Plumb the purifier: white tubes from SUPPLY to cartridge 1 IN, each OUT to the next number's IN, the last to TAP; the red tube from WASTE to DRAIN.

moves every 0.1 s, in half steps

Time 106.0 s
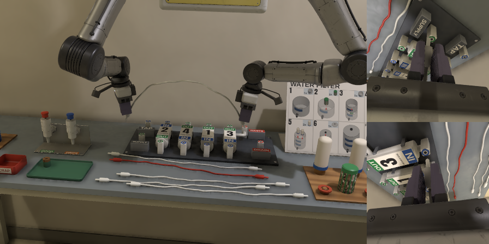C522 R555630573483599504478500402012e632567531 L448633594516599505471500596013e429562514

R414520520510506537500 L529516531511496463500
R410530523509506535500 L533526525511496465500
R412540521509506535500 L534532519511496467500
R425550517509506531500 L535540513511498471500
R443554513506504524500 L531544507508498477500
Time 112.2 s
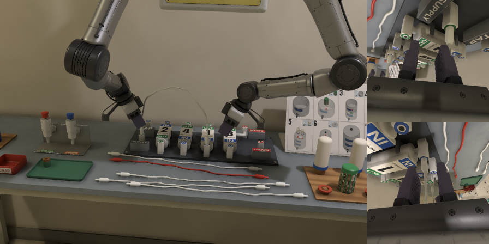C522 R541642571460591511474500404028e625571528 L464643590541590512472501596028e434563513

R536494452491494467500 L566462431493512533500e565480440
R534498455491494467500 L562464432493512533500e569476443
R534498455491494465500 L560466430493512533500e573472447
R534500455491494465500 L556468432493512535500
R532502455493494465500 L550470435493512535500
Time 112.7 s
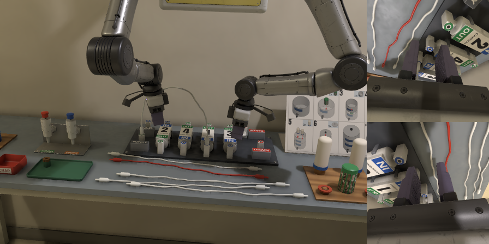C522 R551641558491600502479500402028e624570522 L481633571512599502482500598028e454556497

R532504457493494465500 L544474438495512535500
R530506459493494465500 L538478440497510534500
R530508459493496465500 L531484445497510534500
R530508461495496464500 L521490450497512534500e533476483
R529508463495494464500 L508498453497512536500e503492494
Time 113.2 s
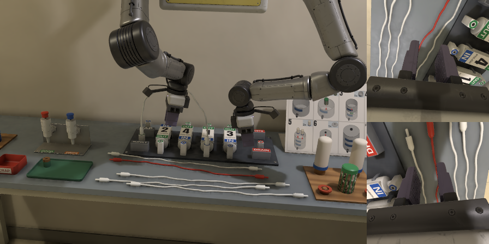C522 R560642547525597496484501401028e619571518 L491627555479598498493500600028e469547489

R529510463493496465500 L494506458497510536500e486506503
R529514467493496465500 L481516466499510534500e481514510
R529516469495496464500 L467526471501510534500e487512509
R527518471495496464500 L452538477501510536500e493516513
R528520473495498464500 L440548484501508536500
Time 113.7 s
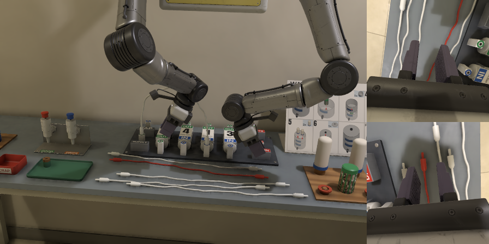C522 R568646538556583493488500401028e612573516 L484633545448585501502500600028e465550491

R528522479497498466500 L429556493501508534500
R526526481497498468500 L421562497501508534500
R526530481495500468500 L419568498501506534500
R527532483495500470500 L426570499503504532500
R529536487498500474500 L440566502503504528500
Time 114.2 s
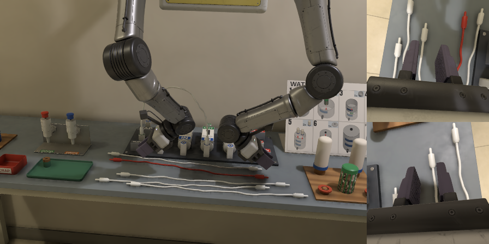C522 R575654532579561491489500401028e602577518 L464651544423563507509500600028e463560501

R529538491498500482500 L456556500502502524500
R524532496499500490500 L472540501501500514500
R516522498 L484526500500500504500
R506512497 L492512499
hold
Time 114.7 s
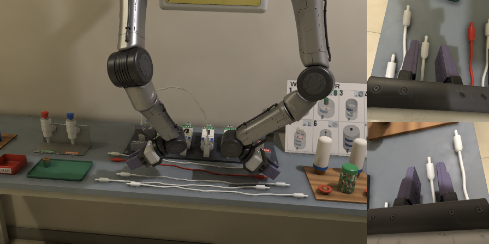C522 R581661531584554491489500401028e598579520 L456661544416554508510500600028e463567509

hold
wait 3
L502500498
hold
hold
hold
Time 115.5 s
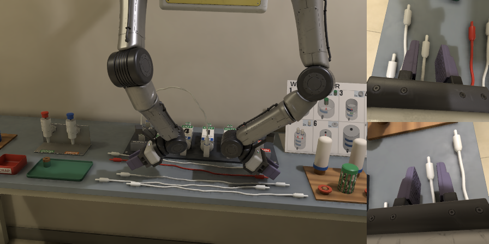C522 R581661531584554491489500401028e598579520 L456661544416554508510500600028e463567509

R506508499 L494510501
R512516501 L488520501
R516524500 L484528504
R518530498 L480532504
R518530498 L480530504
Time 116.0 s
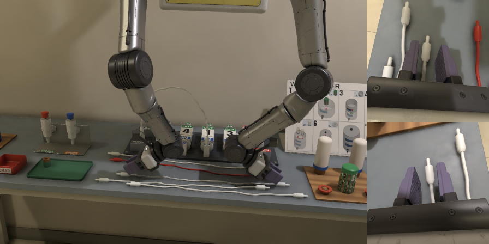C522 R584666531584554491489500401028e597579522 L453666544416554508510500600028e463570513

R514524499 L484524502
R510516501 L490516501
R506510499 L494508501
L498504500
hold
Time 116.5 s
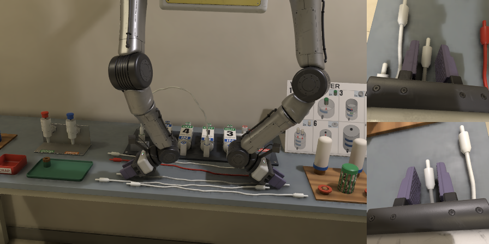C522 R587670531584554491489500401028e595580523 L450670545416554508510500600028e463572516

hold
R500500498498500500472 L500500500500500500472
hold
R500500500500500500500
hold
hold
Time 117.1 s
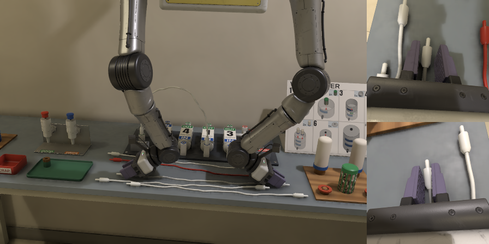C522 R587670531584554491489500401014e595580523 L450670545416554508510500600021e463572516

hold
hold
hold
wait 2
R498484500501500506500 L504484498498500496500
R492466503501500512500 L506466501497500488500
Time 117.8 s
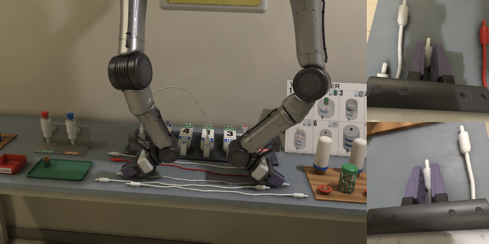C522 R586669531583555491489500401013e597579522 L451669545417555508510500600013e462571515

R488448517502500522500 L506446516498500478500
R482438540505500530500 L499432534497500470500
R481440558505500534500 L495432555497500466500
R482448566505500534500e561482512 L492438565497498466500
R481456576505502536500 L491442573497498464500
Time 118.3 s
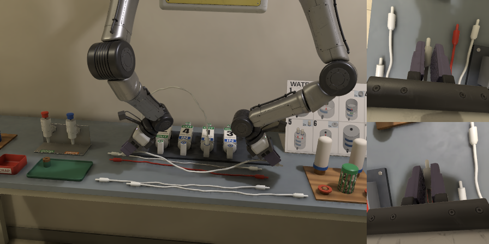C522 R582654542565576493489500401013e615573520 L450652555435576505509501600013e451560502

R482460584505502536500 L490448579499498464500
R482462586505500534500 L490452581499498466500e444502521
R482466588505500534500 L492456585497500466500e443510534
R485468594505502536500 L493460591497500464500
R485472596503502536500 L495464595497498464500
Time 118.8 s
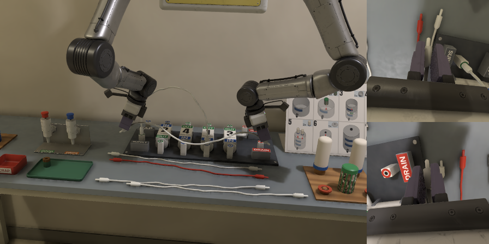C522 R576643565536593496488500401013e625571528 L448639578464593503508500600013e436561508

R485476598505500536500 L499470597497498464500
R481478600505500536500 L501474596497498464500
R480480602505502536500 L507480596497498464500e479534572
R475484601505502536500 L515484597497498464500e491536575
R469488597505502536500 L525490594497498464500e497534579
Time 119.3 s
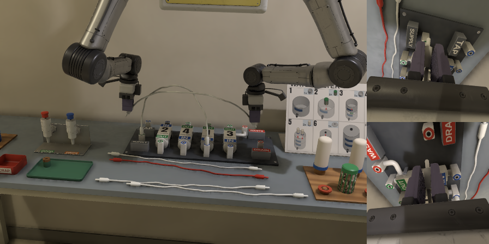C522 R571638593503600499487500401013e629572541 L449632604497600500507500600013e428569527

R461492596505502536500 L533494589497498464500e505532578
R450496589505502534500 L544500580499498464500e519532573
R442498584507502533500 L557506573499498464500e528532566
R431502575507502535500 L570514562499496466500e540530560
R420506568505502534500 L581518552499496466500e547526554
